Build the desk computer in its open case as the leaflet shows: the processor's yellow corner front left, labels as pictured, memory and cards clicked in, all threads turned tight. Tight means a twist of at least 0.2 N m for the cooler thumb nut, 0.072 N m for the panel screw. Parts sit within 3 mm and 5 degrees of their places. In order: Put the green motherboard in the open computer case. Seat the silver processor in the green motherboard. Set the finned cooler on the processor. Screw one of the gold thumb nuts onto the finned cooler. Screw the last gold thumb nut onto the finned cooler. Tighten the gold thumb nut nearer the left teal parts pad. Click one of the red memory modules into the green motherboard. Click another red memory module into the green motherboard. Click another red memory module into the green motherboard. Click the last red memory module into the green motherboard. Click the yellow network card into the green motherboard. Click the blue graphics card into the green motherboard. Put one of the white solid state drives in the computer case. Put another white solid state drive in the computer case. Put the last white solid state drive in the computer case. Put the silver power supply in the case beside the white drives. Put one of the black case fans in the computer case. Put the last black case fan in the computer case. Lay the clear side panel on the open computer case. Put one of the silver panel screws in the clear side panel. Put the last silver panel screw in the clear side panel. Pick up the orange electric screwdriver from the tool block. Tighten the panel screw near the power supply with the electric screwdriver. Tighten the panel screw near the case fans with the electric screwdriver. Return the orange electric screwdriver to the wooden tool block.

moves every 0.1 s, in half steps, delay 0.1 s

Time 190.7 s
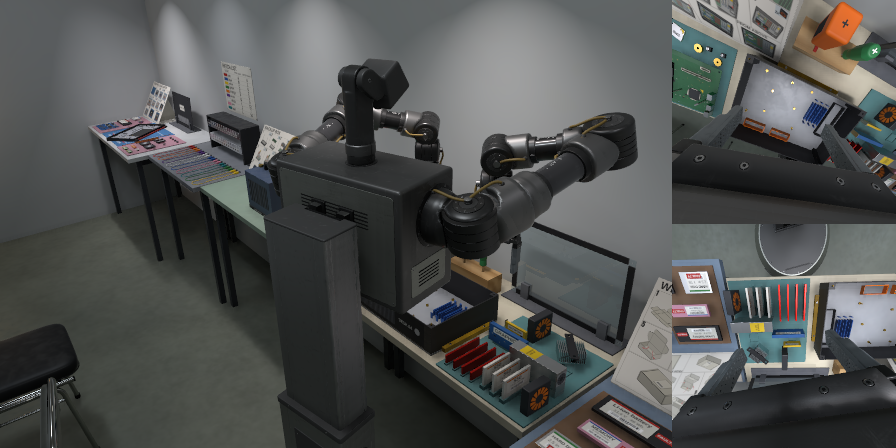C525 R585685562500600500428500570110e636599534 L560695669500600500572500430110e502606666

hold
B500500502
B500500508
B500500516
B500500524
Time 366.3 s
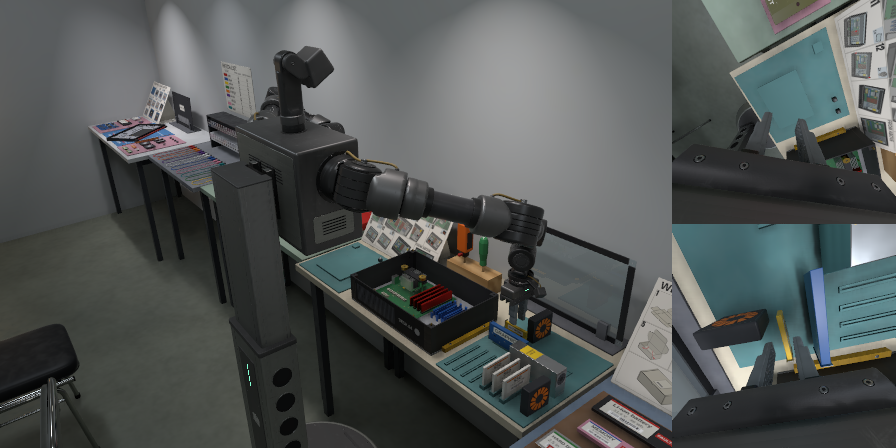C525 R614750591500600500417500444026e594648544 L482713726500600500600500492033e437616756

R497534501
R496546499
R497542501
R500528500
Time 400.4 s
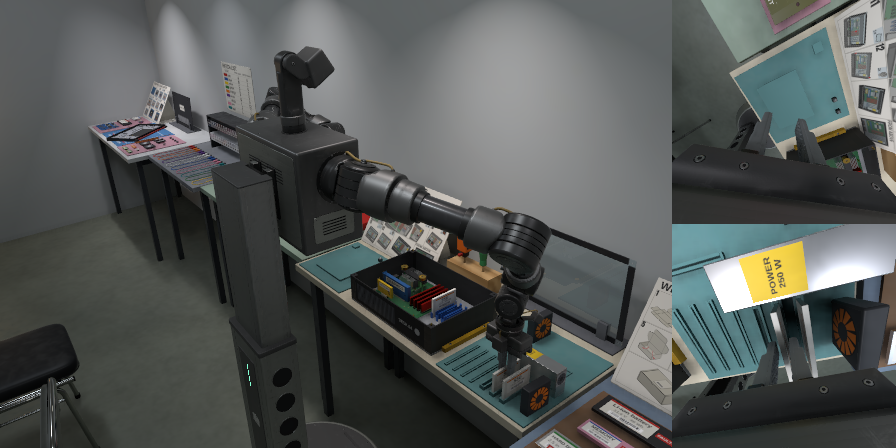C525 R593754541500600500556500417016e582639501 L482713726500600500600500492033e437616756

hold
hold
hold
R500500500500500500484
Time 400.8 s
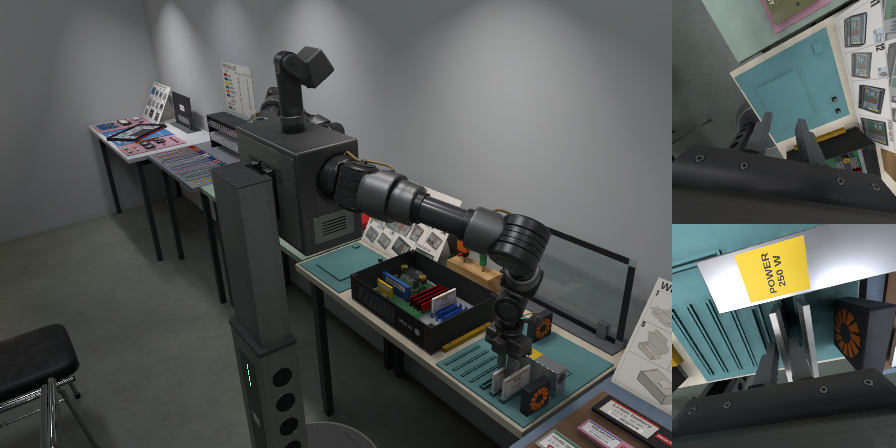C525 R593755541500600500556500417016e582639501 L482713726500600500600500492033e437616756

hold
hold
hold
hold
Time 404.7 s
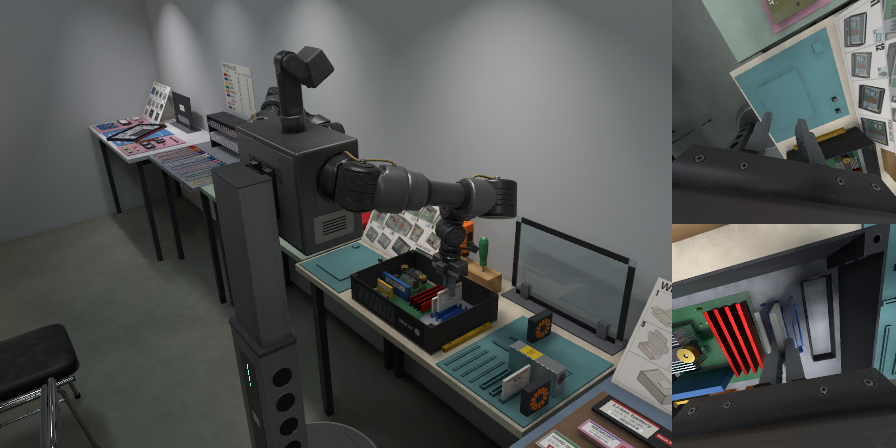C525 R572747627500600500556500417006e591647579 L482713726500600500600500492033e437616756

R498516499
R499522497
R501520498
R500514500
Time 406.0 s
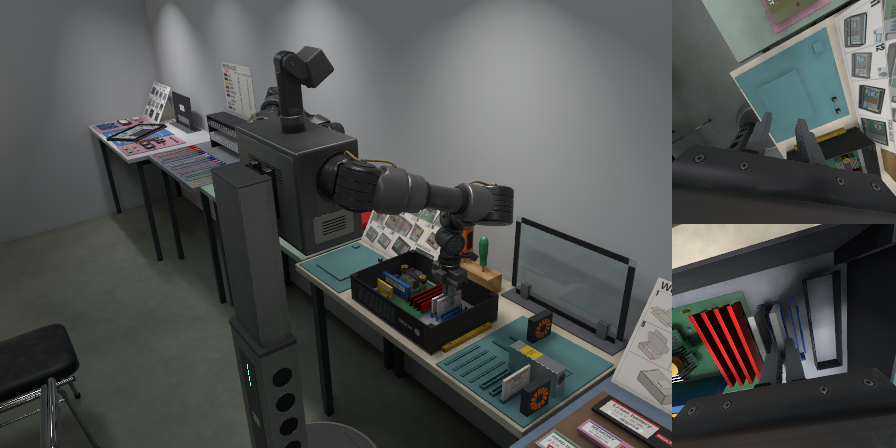C525 R571754627500600500556499417006e589652579 L482713726500600500600500492033e437616756

R500506500
hold
hold
R500502500500500500510
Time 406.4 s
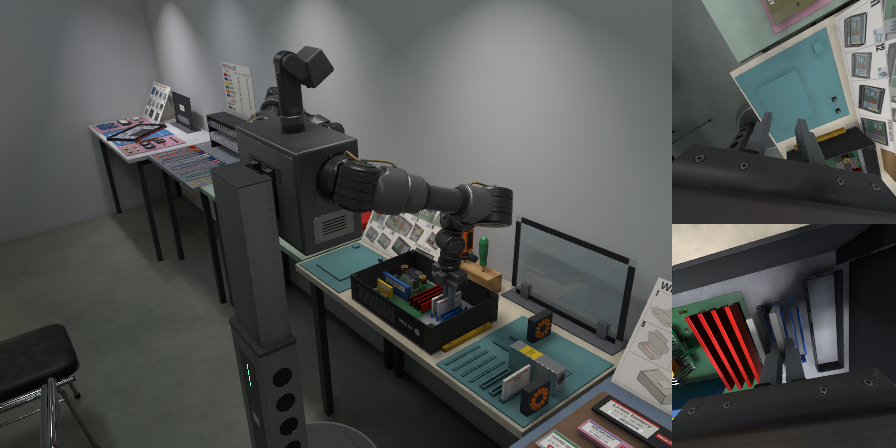C525 R571755627500600500556499417006e589653580 L482713726500600500600500492033e437616756

R500502500500500500507
hold
hold
hold
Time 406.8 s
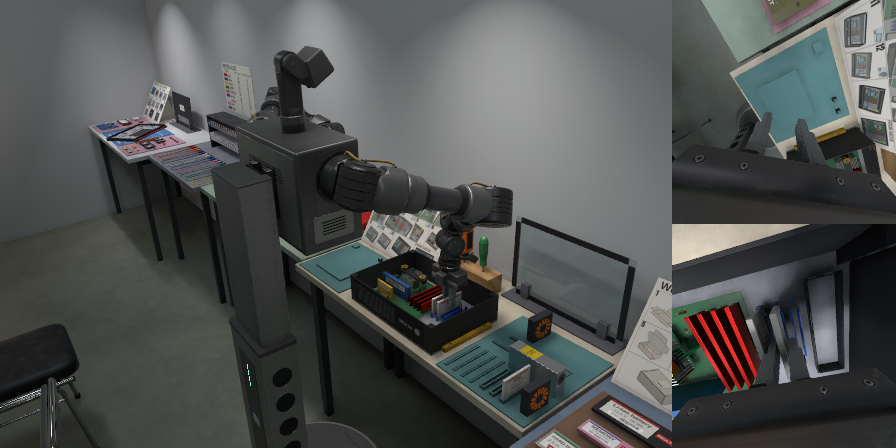C525 R571756627500600500556499417013e589653580 L482713726500600500600500492033e437616756

hold
R500482500
R501462498
R501434498
R502416489500500500509e523438484
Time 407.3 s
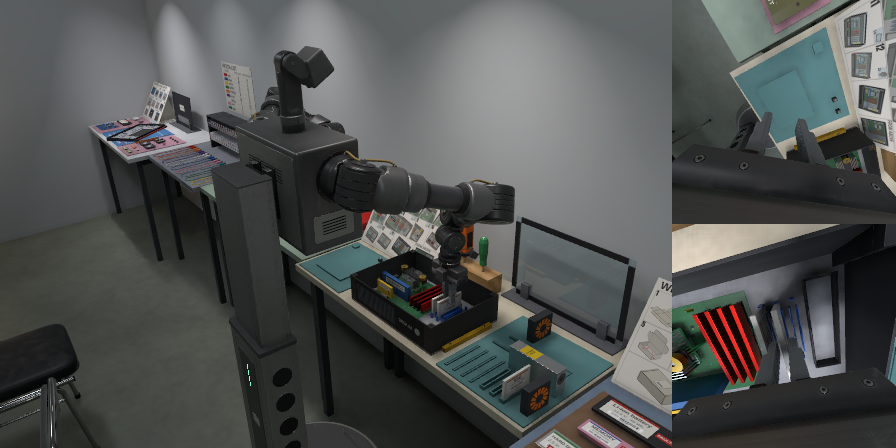C525 R571750627500600500556499417013e590651579 L482713726500600500600500492033e437616756

R514420454
R524438413
R534460381
R539474365
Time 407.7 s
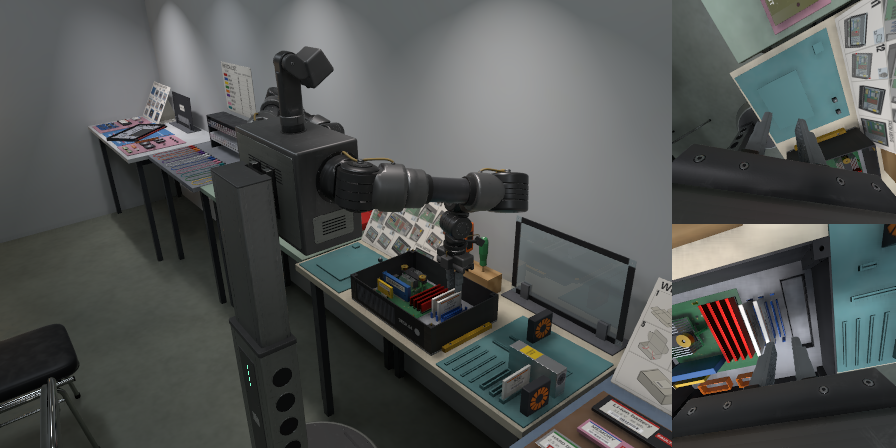C525 R576735613501600500556500417022e596638563 L482713726500600500600500492033e437616756

R541488356
R539498358e493480351
R537508361e481484355
R538510364e469490359
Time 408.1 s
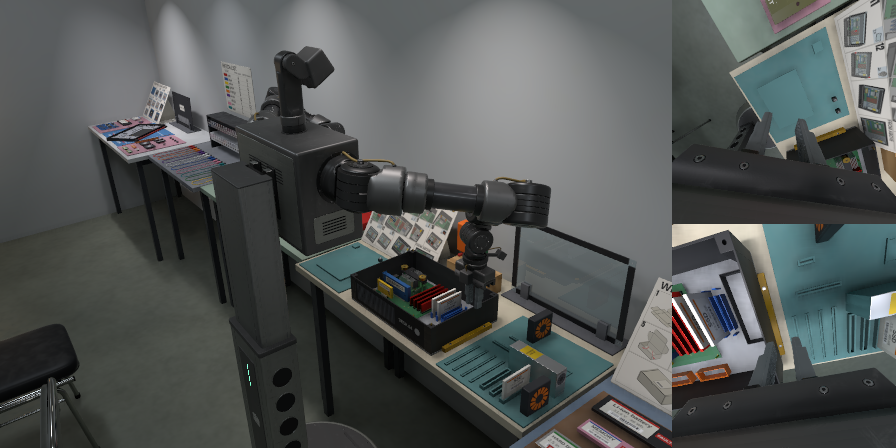C525 R583734587500600500556500417022e597635540 L482713726500600500600500492033e437616756

R538514360e458492361
R538514360e450490370
R539514358e445484381
R538512364
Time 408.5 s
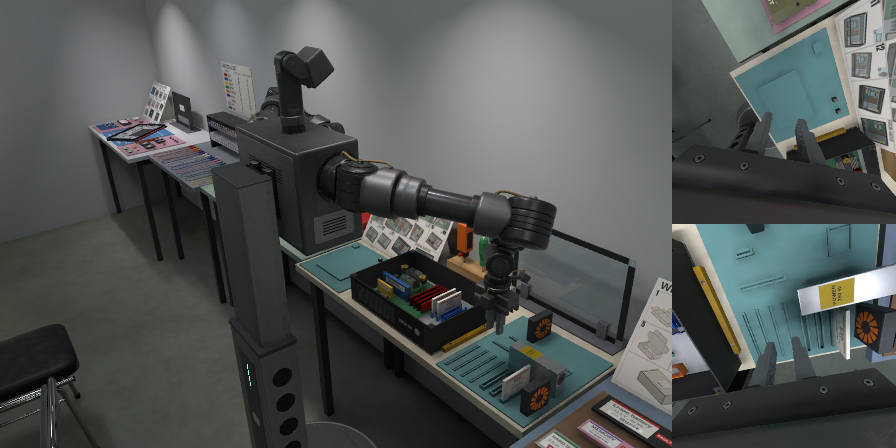C525 R592737556500600500556500417022e586632506 L482713726500600500600500492033e437616756

R536518375
R531528393
R520534434
R508534474
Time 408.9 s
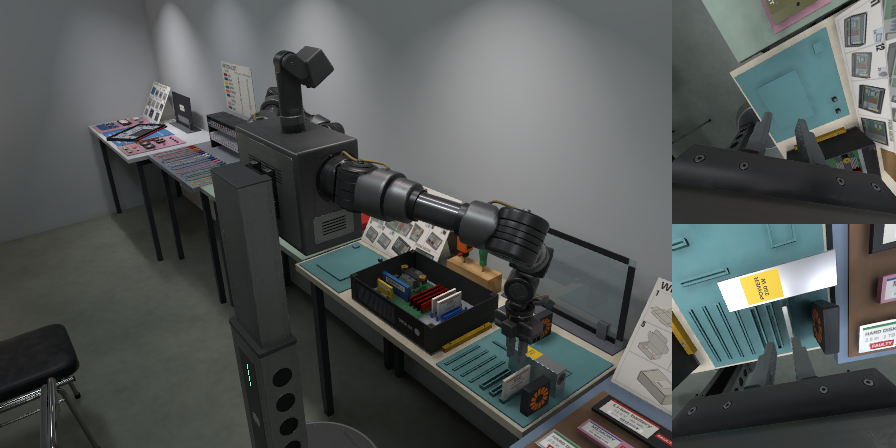C525 R598741535500600500556500417022e578631494 L482713726500600500600500492033e437616756

R501524498
hold
hold
hold
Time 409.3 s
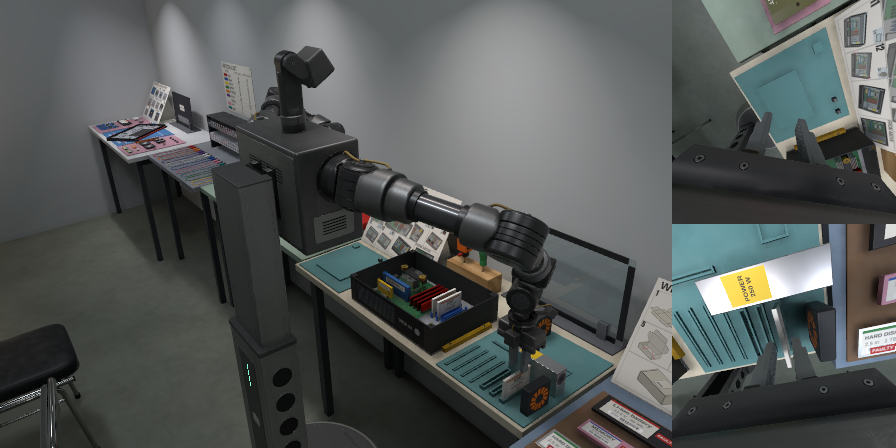C525 R598745534500600500556500417022e578633494 L482713726500600500600500492033e437616756

hold
R497524501
R494546501500498500500
R496550499
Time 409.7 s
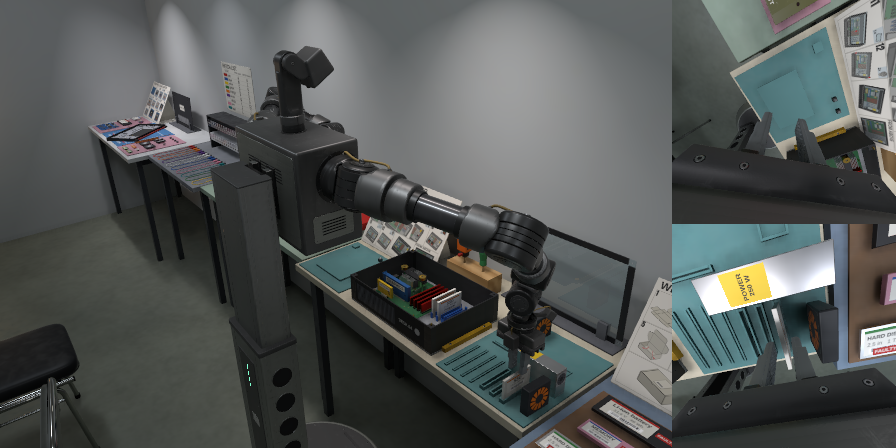C525 R598748534500600500556500417022e578634495 L482713726500600500600500492033e437616756

R499536502
R500522500
R500512500
R500506500
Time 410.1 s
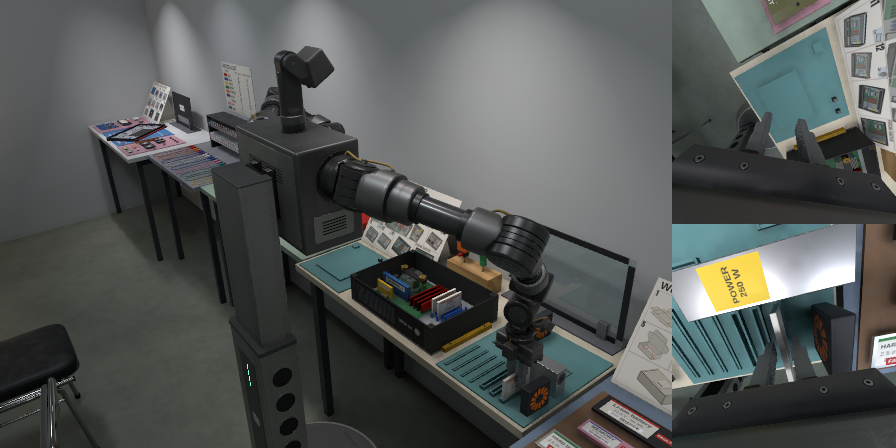C525 R597755534500600500556500417022e580638498 L482713726500600500600500492033e437616756

hold
hold
R500500500500500500478
hold
hold
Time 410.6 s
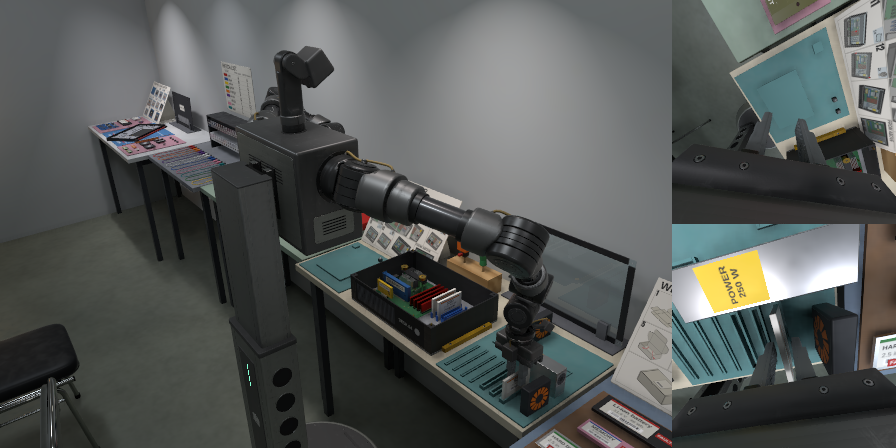C525 R598755534500600500557500418014e580638499 L482713726500600500600500492033e437616756

hold
hold
hold
R500462500
R500426500
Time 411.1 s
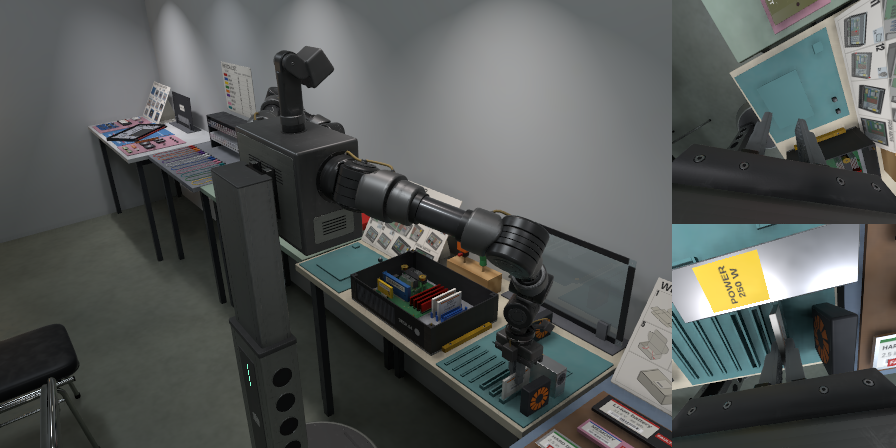C525 R598755534500600500557500418006e580638499 L482713726500600500600500492033e437616756

R500406500
R497408501
R497406501
R500414500
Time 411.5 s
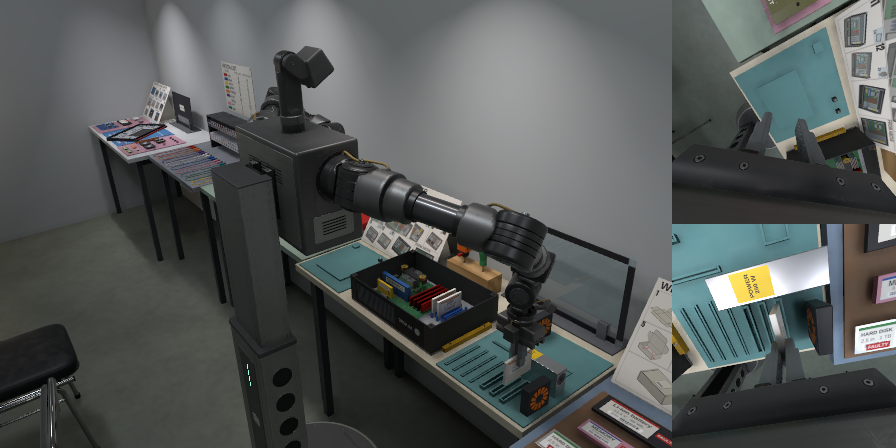C525 R597739534501600500557500418006e576631492 L482713726500600500600500492033e437616756

R501446498
R498478499
Re503492502
R500500500
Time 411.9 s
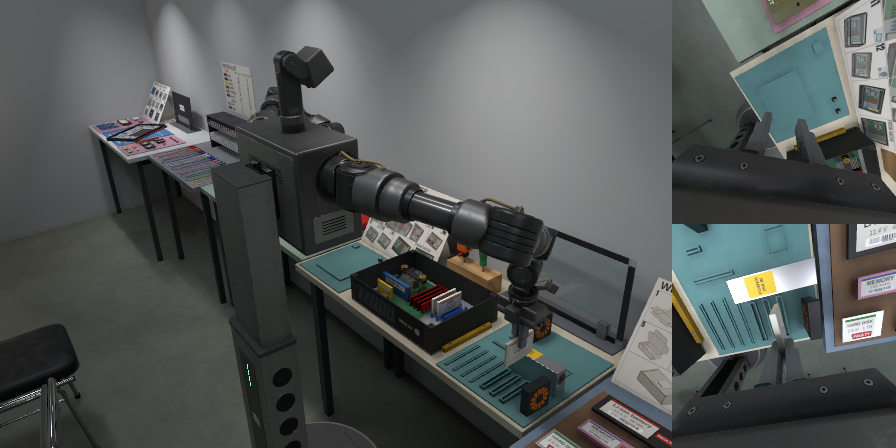C525 R597727534500600500557500418006e573627488 L482713726500600500600500492033e437616756

hold
R500500500
R497500512
R492500533
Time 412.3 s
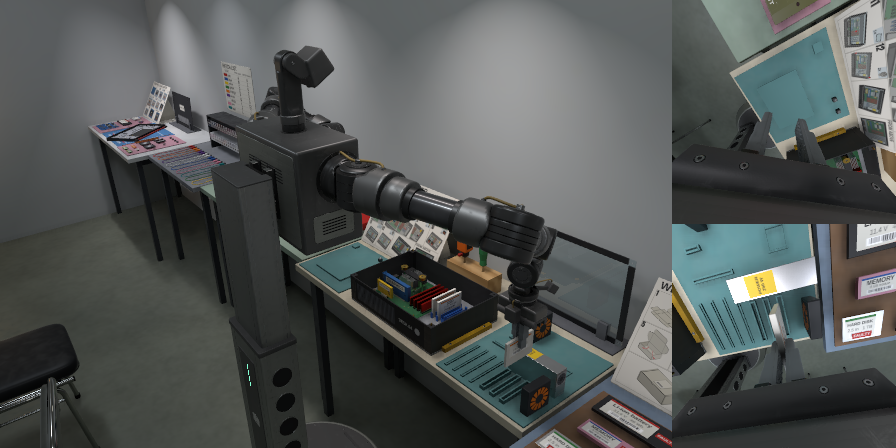C525 R597727534500600500557500418006e574626488 L482713726500600500600500492033e437616756

R483500568
R473498605
R467500632e569508599
R465500643e572508620
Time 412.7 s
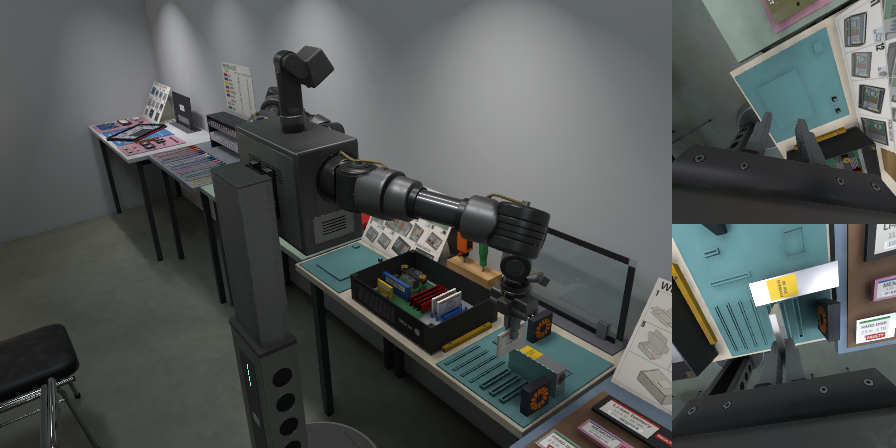C525 R594727546500600500556500417006e580627496 L482713726500600500600500492033e437616756

R465498643e564510627
R463498641502500501500e554510635
R462500640e544510647
R464500640
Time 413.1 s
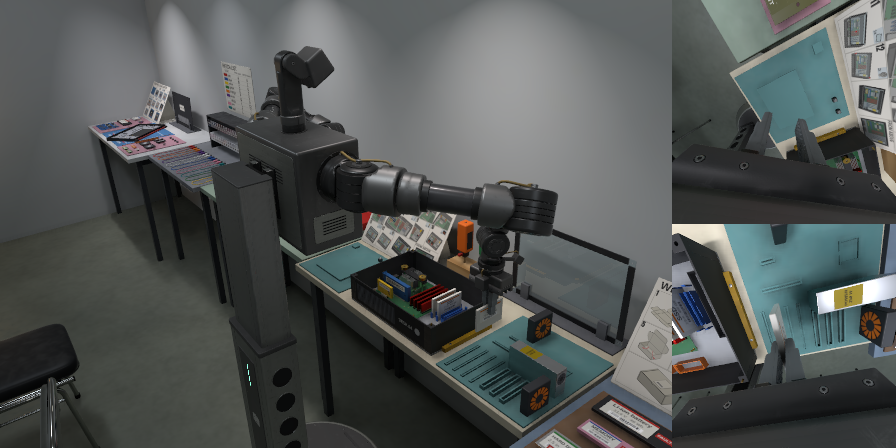C525 R587727575500600500556500417006e593629523 L482713726500600500600500492033e437616756

R465512635
R469536626
R470560617
R474578608
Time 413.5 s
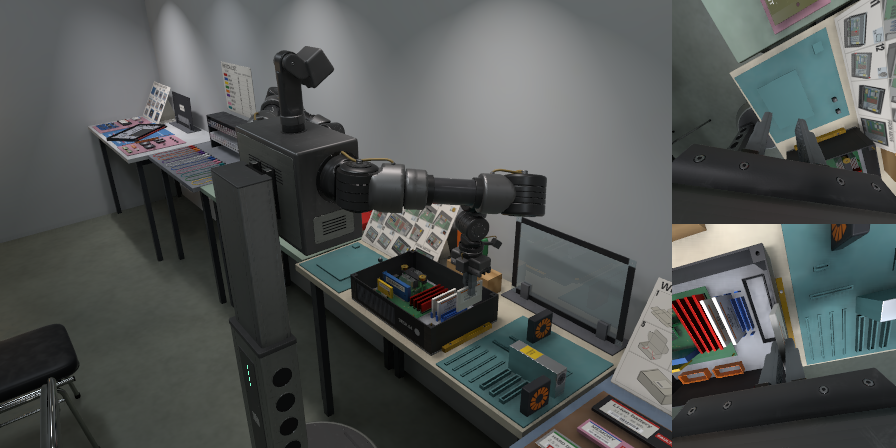C525 R579732606500600499556500417006e597637559 L482713726500600500600500492033e437616756

R478574587e477552595
R486560558
R493534529
R496516509
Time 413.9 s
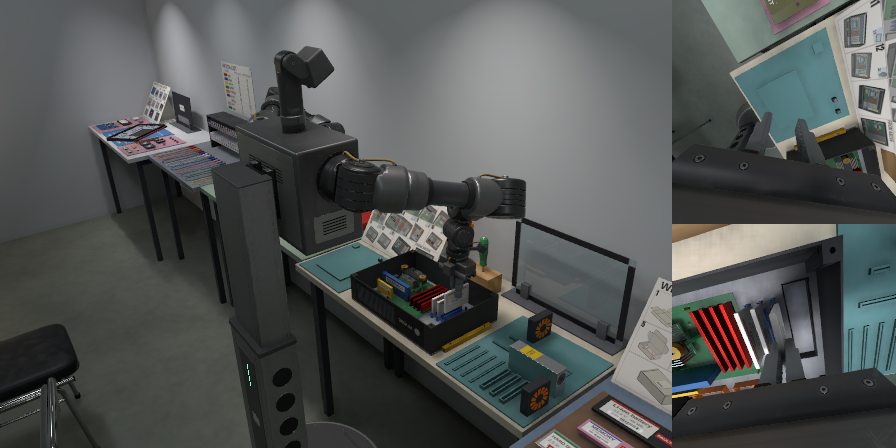C525 R575746622500600500556500417006e593646573 L482713726500600500600500492033e437616756

hold
R501500498500502500500
hold
hold
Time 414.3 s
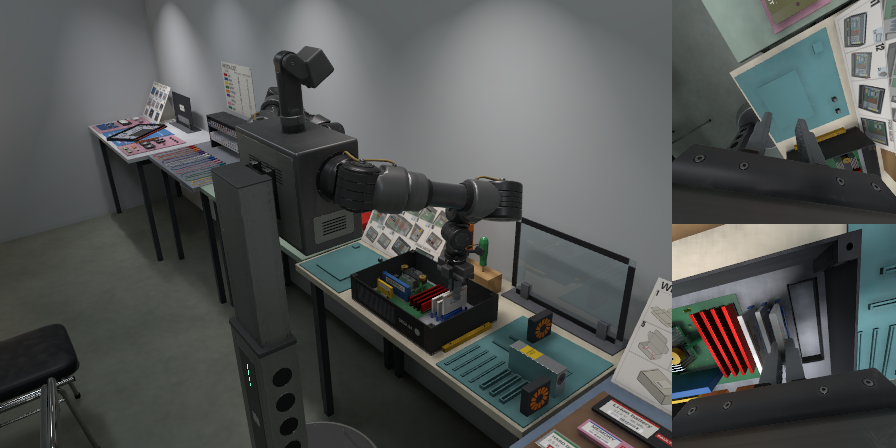C525 R575747622500600500556500417006e592646574 L482713726500600500600500492033e437616756

R500508500
R501516498
R499522497
R500520500
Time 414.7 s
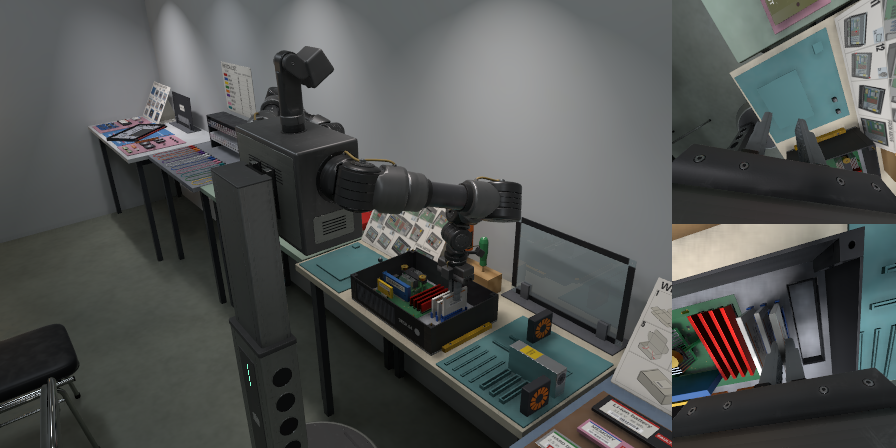C525 R575748622500600500556500417006e592647574 L482713726500600500600500492033e437616756

R500514500
R500508500501500498500
hold
hold
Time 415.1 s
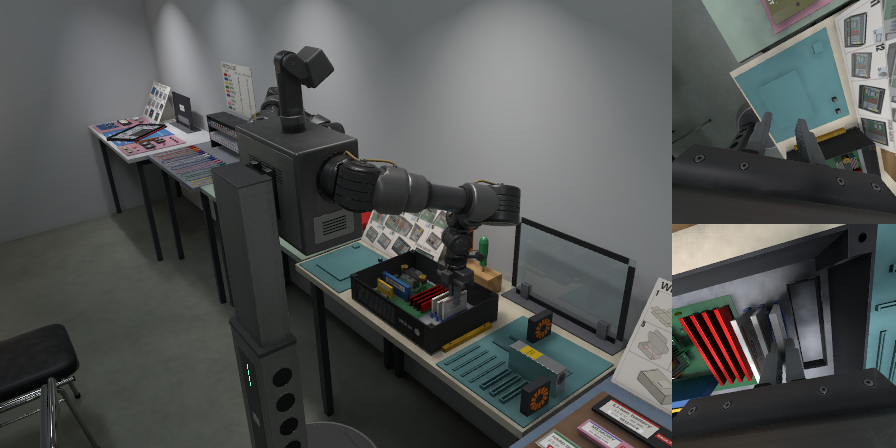C525 R575752622500600500556500417006e591649574 L482713726500600500600500492033e437616756

hold
R502510501
R502518501
R500520500
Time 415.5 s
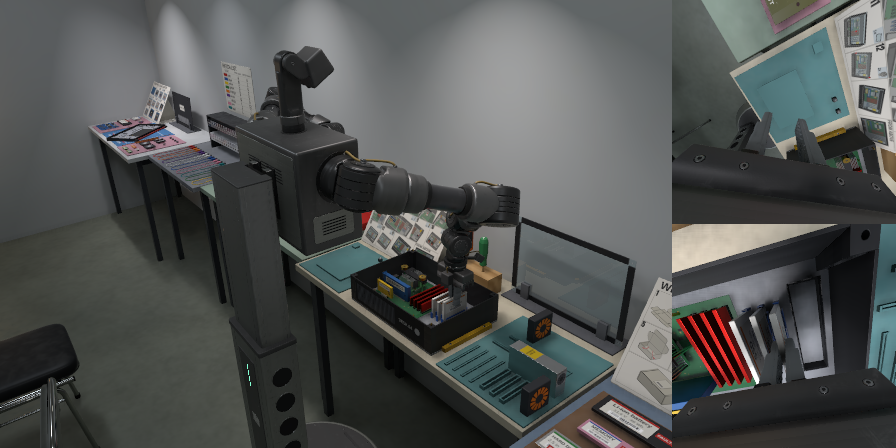C525 R575753622500600500556500417006e591650574 L482713726500600500600500492033e437616756

R500514500
hold
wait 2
R500500500500500500510
R502500501500500500507
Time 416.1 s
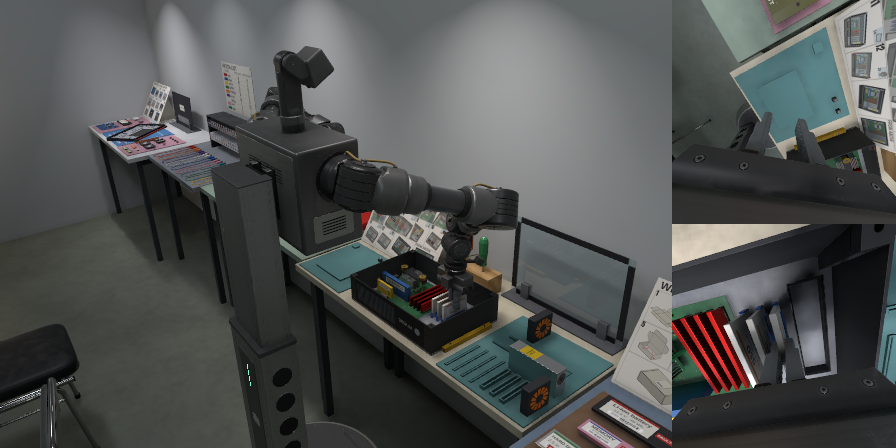C525 R575755622500600500556500417006e591652574 L482713726500600500600500492033e437616756

hold
hold
hold
R498500499
hold
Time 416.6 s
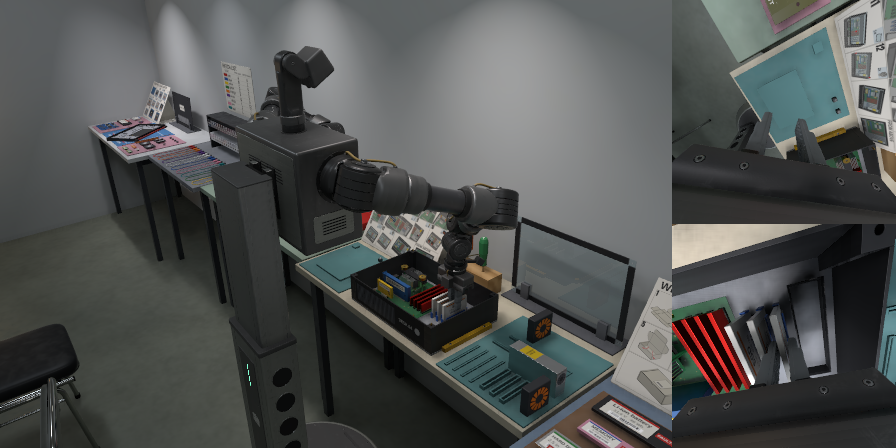C525 R575755623500600500556500417013e590652574 L482713726500600500600500492033e437616756

hold
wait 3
R500486500
R500466500
R500438500
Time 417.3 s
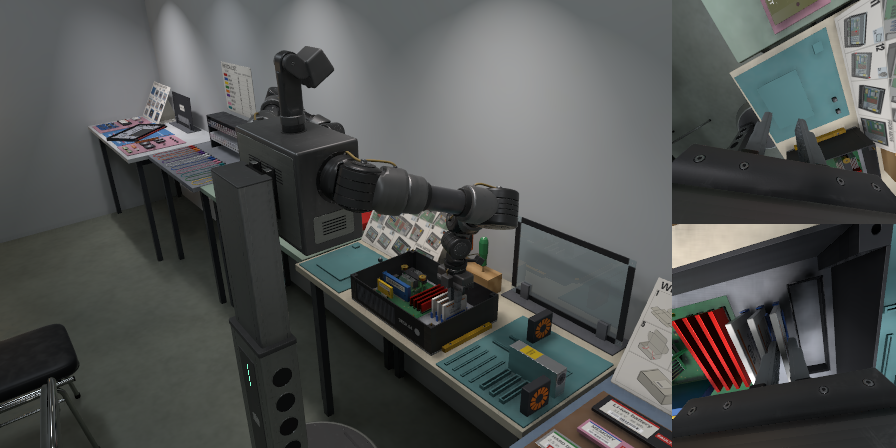C525 R575754622500600500556500417013e591652574 L482713726500600500600500492033e437616756

R502418494500504500540
R516414469500518500540
R530422441500534500540
R546452410499550502536e519460402
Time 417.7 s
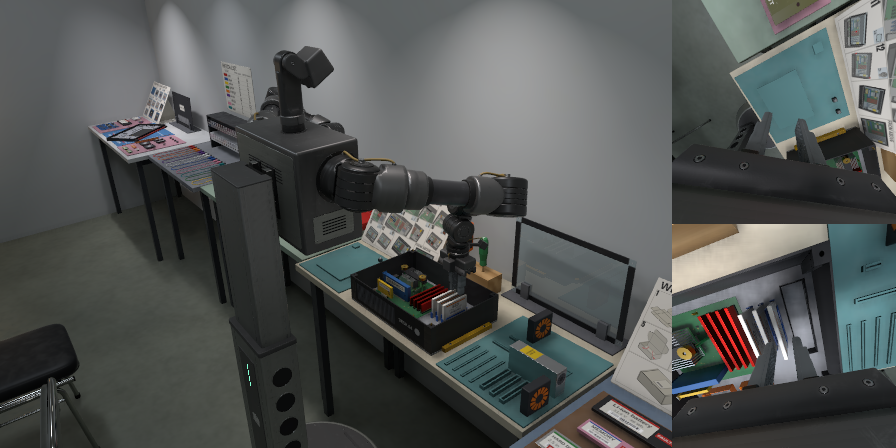C525 R578736617501600501545500411039e596640565 L482713726500600500600500492033e437616756

R556476391499562502500e512474385
R563494381499568502500e502486374
R561500380500570500500e493490370
R561504377500572500500
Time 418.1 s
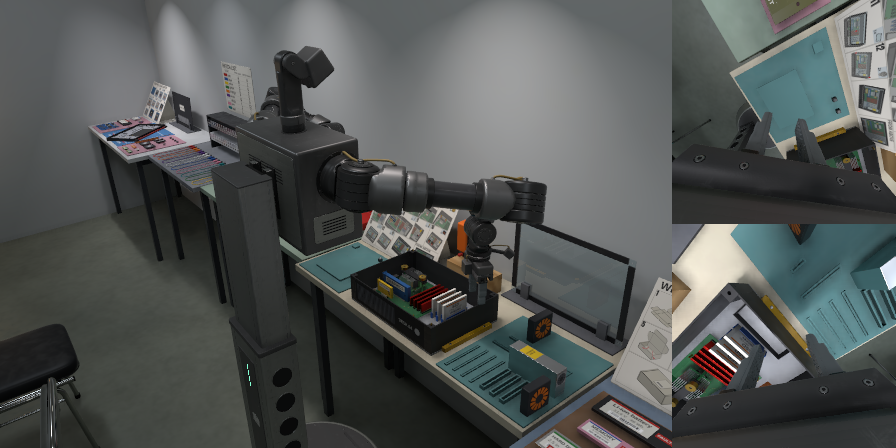C525 R590733594500600500501500400060e597636541 L482713726500600500600500492033e437616756

R561506377500570500500
R562506378500570500500
R561506380500568500500
R562508378498570499500
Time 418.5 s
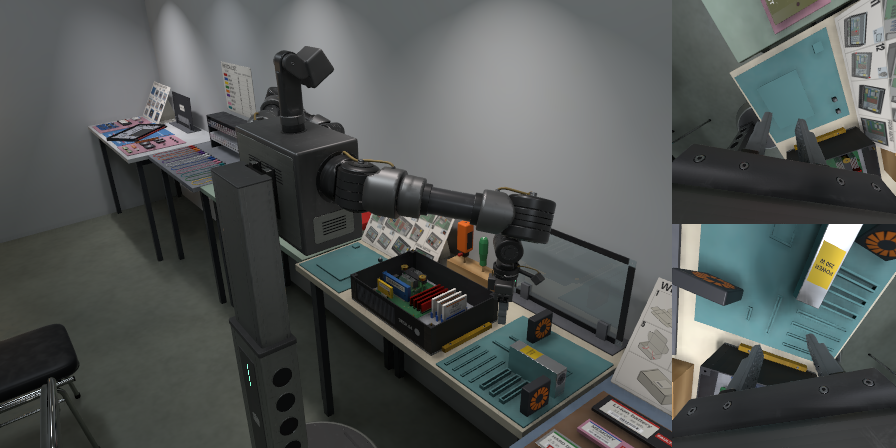C525 R602734569500600501453500412060e591635518 L482713726500600500600500492033e437616756

R562510382500570500500
R553516396500562500500e473494446
R543524413500550500500
R526530450498528499500
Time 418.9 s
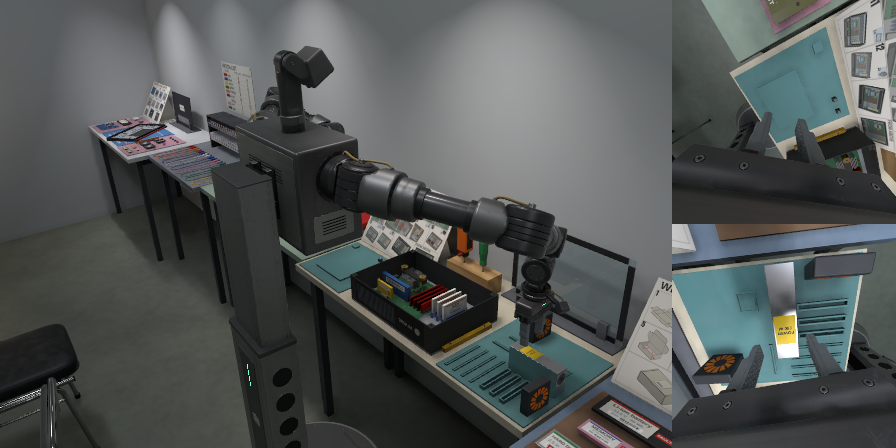C525 R613738548500600501420500440060e585634506 L482713726500600500600500492033e437616756

R509532482
R500520500
hold
R500500500
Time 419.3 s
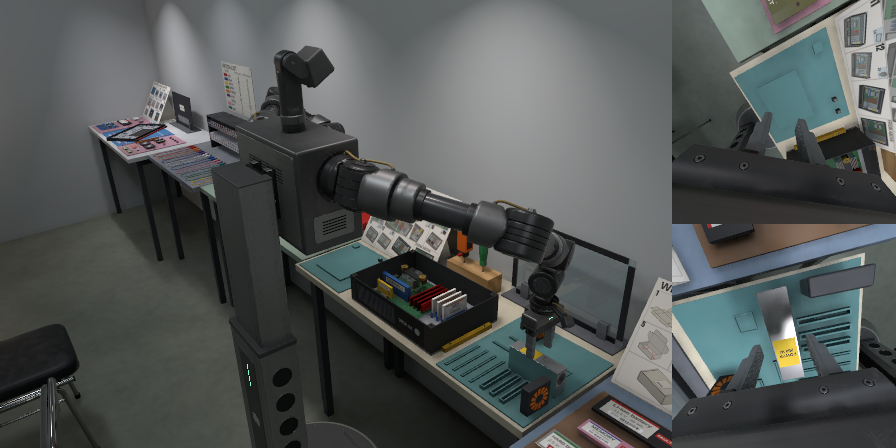C525 R615742546500600500418500443060e585636506 L482713726500600500600500492033e437616756

R500500500
hold
R499512502
R498536503
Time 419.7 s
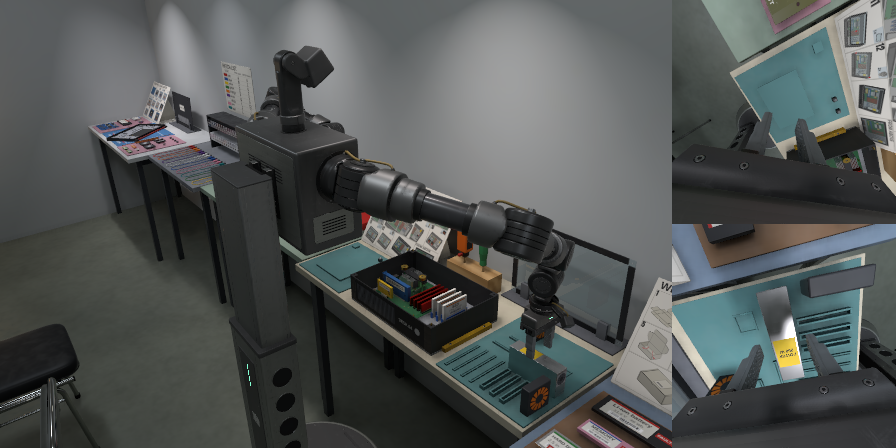C525 R615743546500600500418500443060e585637506 L482713726500600500600500492033e437616756

R497548505
R498542503
R500528500
R500518500
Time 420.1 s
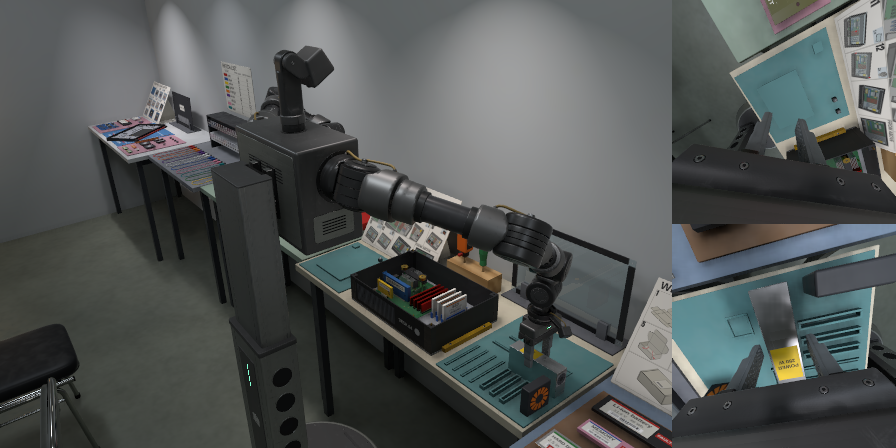C525 R614751546500600500418500443060e586641509 L482713726500600500600500492033e437616756

R500510500
hold
hold
R500500500500502500460
R500500500500502500460
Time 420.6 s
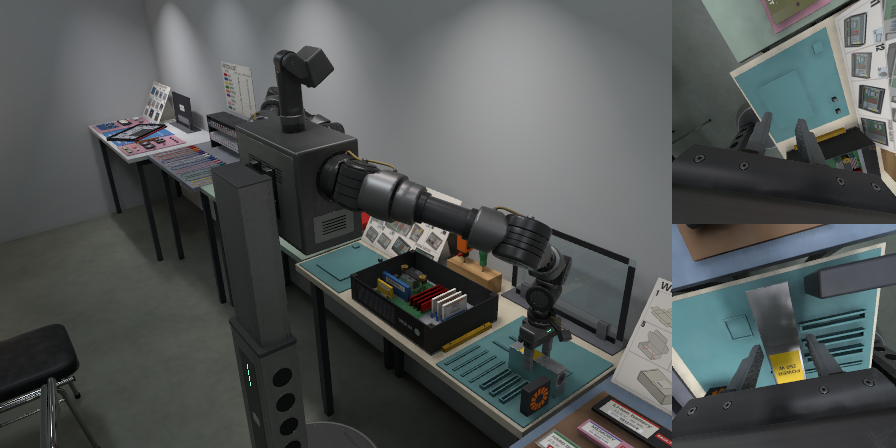C525 R614753546500600500418500443060e586642510 L482713726500600500600500492033e437616756

R498500499500500500460
R498500499500500500460
R500500500500500500460
R500500500500500500490
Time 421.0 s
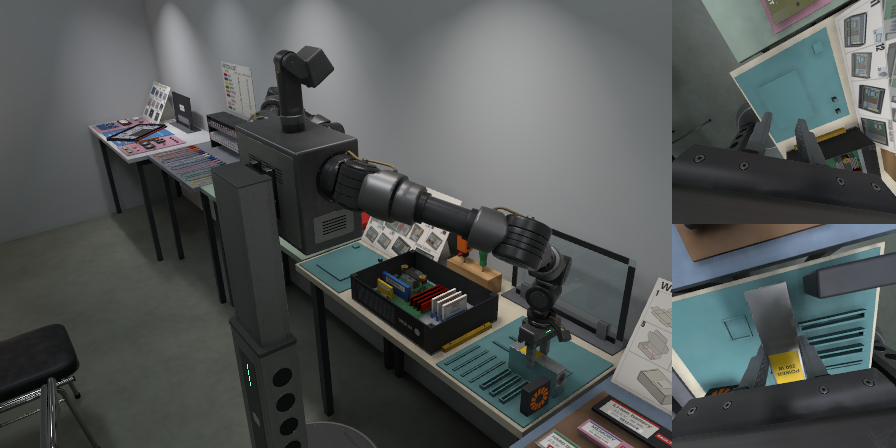C525 R614753546500600500417500444040e586642510 L482713726500600500600500492033e437616756

R500500500500500500490
R500500500500500500490
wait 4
R500462500
R500426500
R503400502
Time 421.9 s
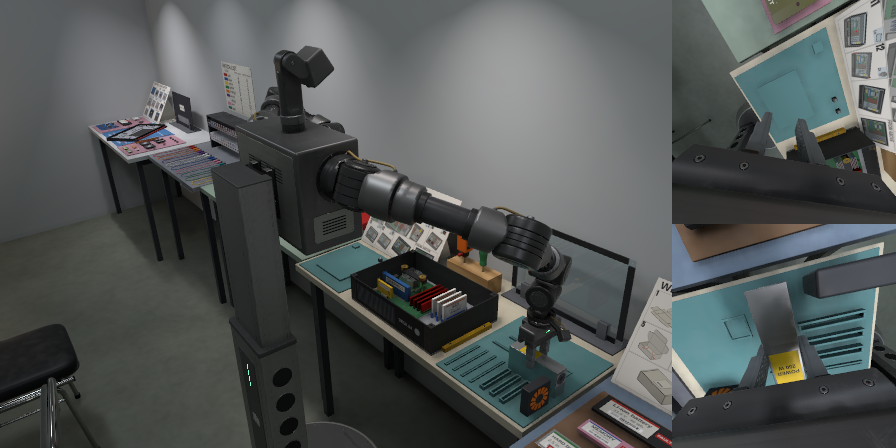C525 R614749546500600500417500444040e585639507 L482713726500600500600500492033e437616756

R499394502
R499396502e494452477
R501404503e491458477
R501438503e494474487
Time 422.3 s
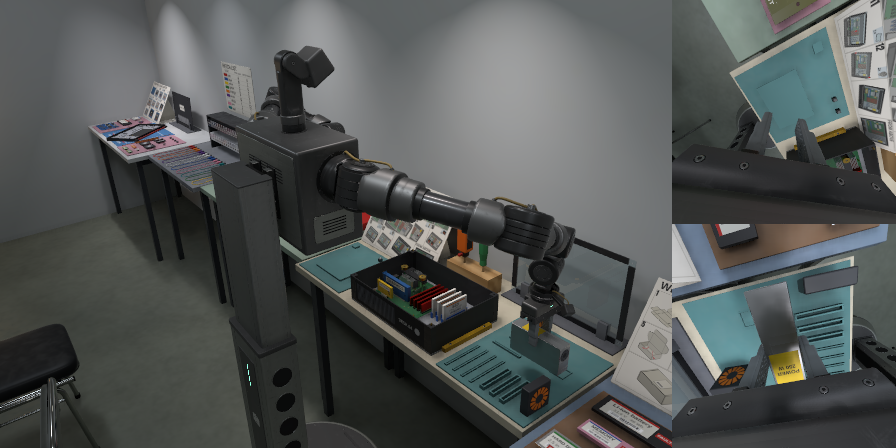C525 R614729546500600500417500444040e584630502 L482713726500600500600500492033e437616756

Re499488497
R500492500
hold
hold
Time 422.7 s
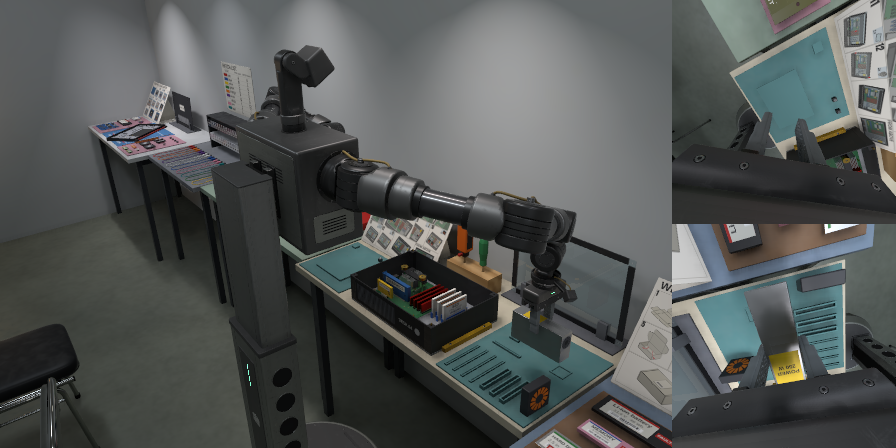C525 R615724546500600500417500444040e583629502 L482713726500600500600500492033e437615756

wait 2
R496492502
hold
R497492501
hold
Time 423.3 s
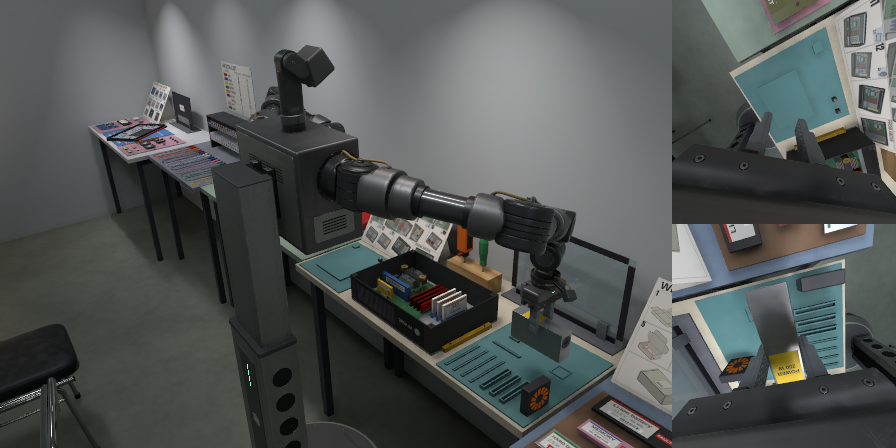C525 R614724546500600500417500444040e583629501 L482713726500600500600500492033e437615756

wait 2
R489494519500512500500
R478494540500528500500
R462494575500548500500
R449494601500566500500e532508557
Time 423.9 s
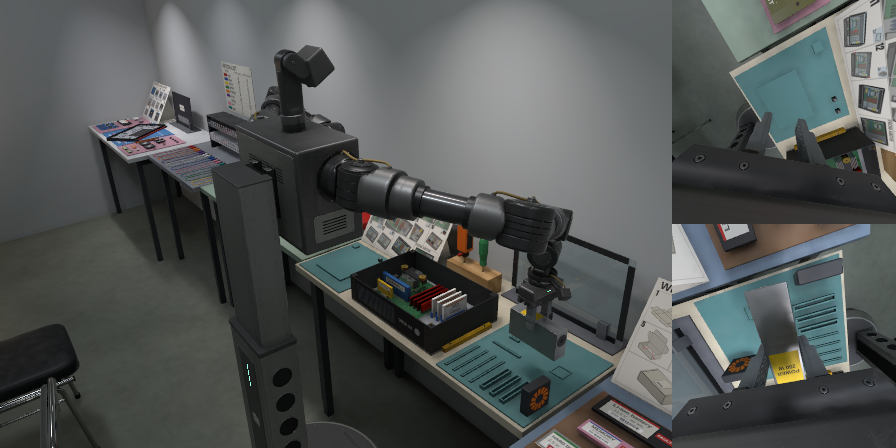C525 R612724550500600500413500452040e584629503 L482713726500600500600500492033e437615756

R438494618500576500500e536512572
R436494621500580500500e538514588
R436494621502580501500e537504599
R437494619502582501500e536492615
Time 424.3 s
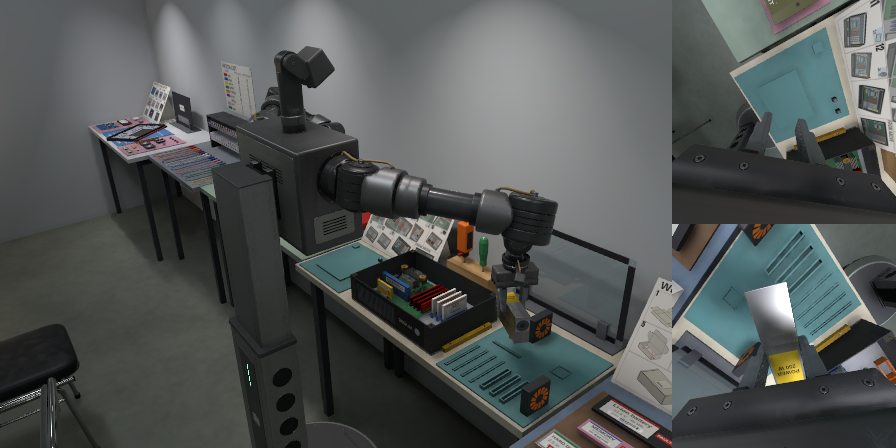C525 R600724575500600500400501507040e593632523 L482713726500600500600500492033e437616756

R437494619502582501500e530488624
R436494621500582500500e523494628
R437496619500580500500e513496631
R442502613500574500500e504500628
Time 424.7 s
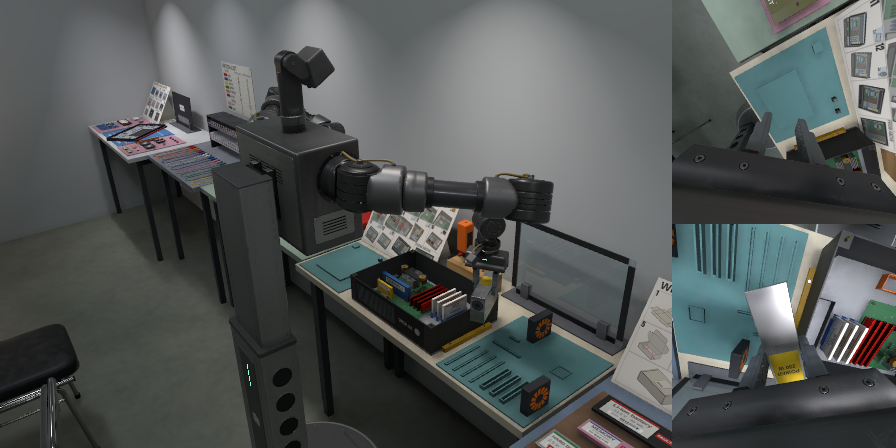C525 R589724596500600500416500554040e597631542 L482713726500600500600500492033e437616756

R459526576502552501500e497518584
R478552540502528501500e493540543
R493570507500512500500e490558515
R499574497
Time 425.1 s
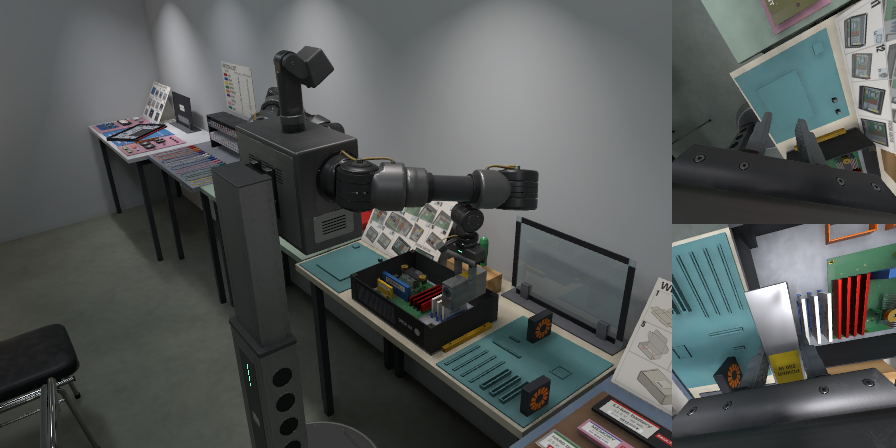C525 R580732613500600500443500582040e596639562 L482713726500600500600500492033e437616756

R501560496
R500538500
R500514500
hold
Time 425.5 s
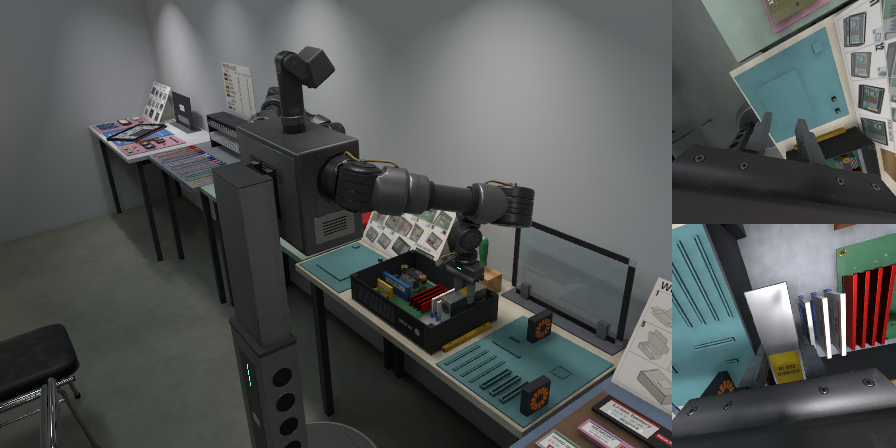C525 R580744613500600500444500583040e595646562 L482713726500600500600500492033e437616756

hold
hold
hold
hold
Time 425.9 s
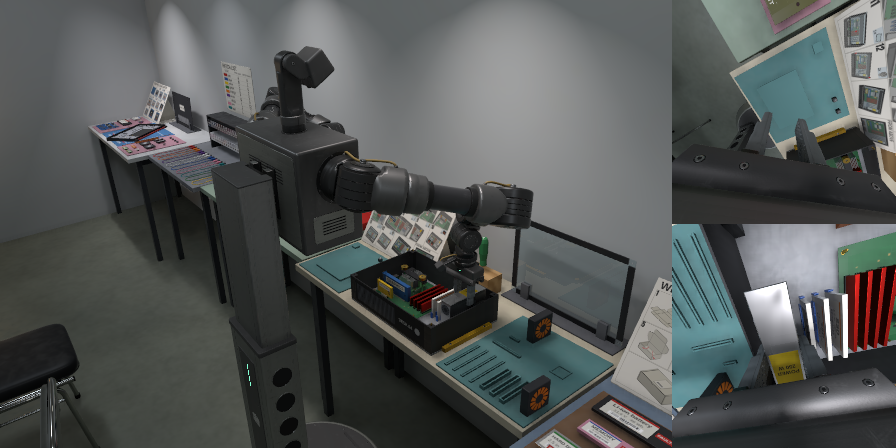C525 R580744613500600500444500583040e595646562 L482713726500600500600500492033e437616756

R499506502
R498516499
R499518497
R501514498
